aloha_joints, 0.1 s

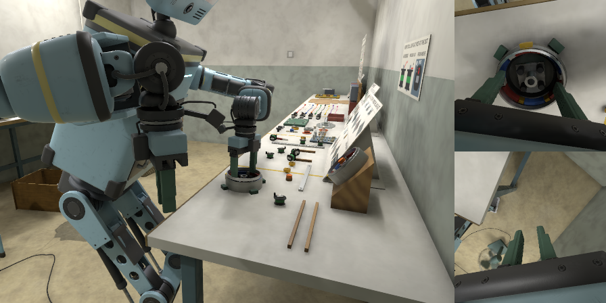R joints 127 109 -92 136 93 -98 -6, 267 -464 169, 1 0 -100, 54 -84 0, 24. L joints 101 20 -94 119 -105 88 68, 345 24 46, -1 -2 -100, 54 84 -3, 84. Torso joints 416. Base. Camera 433 -896 385, -15 95 -28, 99 15 0
[1.766, 0.344, -1.633, 2.084, -1.841, 1.536, 1.180, 0.76, 2.211, 1.908, -1.611, 2.375, 1.628, -1.705, -0.097, 0.22, 0.416, 0.000, 0.000, 0.000]

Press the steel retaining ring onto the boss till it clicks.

[1.770, 0.341, -1.635, 2.085, -1.841, 1.543, 1.184, 0.79, 2.211, 1.908, -1.612, 2.375, 1.628, -1.705, -0.098, 0.22, 0.416, 0.000, 0.000, 0.001]
